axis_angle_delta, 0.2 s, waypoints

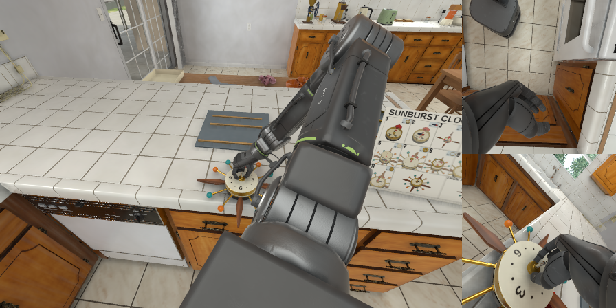R 272 -494 66, 0 0 -100, 89 46 0, 8, tips 9 25 104, 16 54 105, 6 37 53, -8 36 47, -18 35 43. L 382 714 170, 28 85 -44, 16 41 90, 21, tips 10 -18 104, 17 -47 105, 0 -56 107, -8 -34 51, -18 -31 46. Base. Head -62 43. Camera 91 -73 605, 35 -64 -68, -88 -47 0

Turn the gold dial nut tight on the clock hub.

right position: 0.0 0.0 0.1; rotation: 0.00 0.01 -1.00 8.3; gripper: 0.0; thumb: 1.2 2.1 -0.8; index: 0.0 -1.9 -0.8; middle: 0.0 0.0 0.0; ring: 0.1 -0.1 0.1; little: 0.0 0.0 0.0
left position: 0.0 0.0 0.0; rotation: 1.00 -0.01 0.07 0.4; gripper: 2.1; thumb: 0.1 0.0 0.0; middle: 0.1 0.0 0.0; ring: 0.0 0.0 0.0; little: 0.0 -0.2 0.0
base: 0.0 0.0 0.1
head: 0.5 0.0
